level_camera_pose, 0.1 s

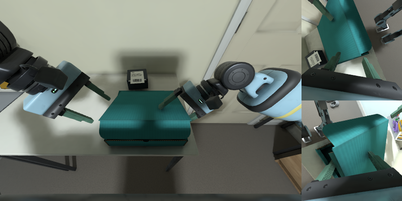R 78 309 202, -68 72 -15, -73 -63 27, 98. L -154 230 174, 41 90 16, -54 38 -76, 66. Base. Head 0 49. Camera 423, 0 75 66, 100 0 0
R520577301432572485427437527098 L462558294541590516446538424066 B500500500 E500500

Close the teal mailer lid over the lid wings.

R520577301432572485427437526098 L467556292533593518455532417061
